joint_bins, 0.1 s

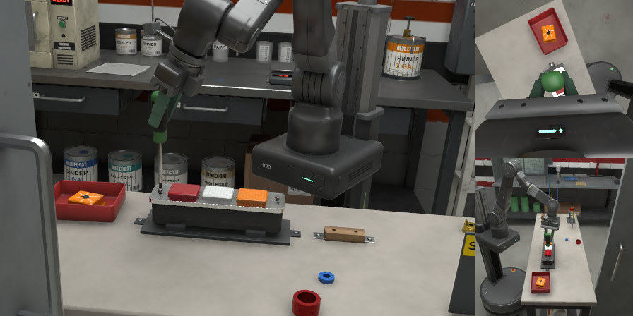R joints -12 33 83 -26 65 97, 594 -42 232, 10 -39 -92, -96 -27 1, 33. Torso joints 527. Base. Camera 1318 696 546, -75 -56 -36, -62 79 5

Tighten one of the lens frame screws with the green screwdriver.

129 134 117 134 144 155 53 128 128 128 128
